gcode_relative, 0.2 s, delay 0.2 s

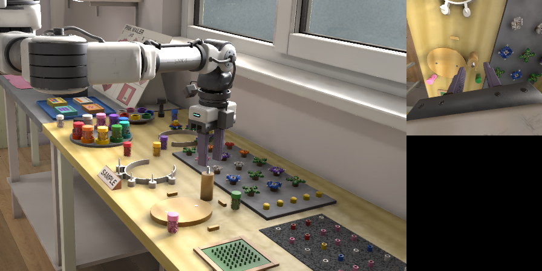R 641 -200 98, -1 -1 -100, 84 54 -2, 42. Base. Camera 256 -1178 488, 33 89 -31, 94 -33 5

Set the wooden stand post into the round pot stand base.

G91 G1 X-1.7 Y0.5 Z-14.7
